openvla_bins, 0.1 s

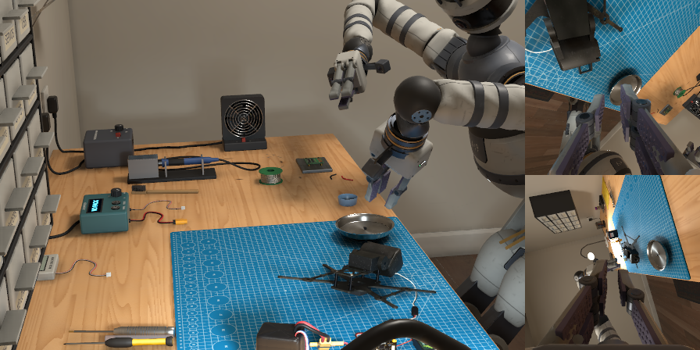R 165 -158 1797, -22 52 -82, 29 84 46, 14. L 204 30 1456, -10 61 79, -72 -59 37, 20. Camera 623, -3 -95 -31

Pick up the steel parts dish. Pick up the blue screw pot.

129 134 125 138 125 140 30 128 128 132 125 132 134 44
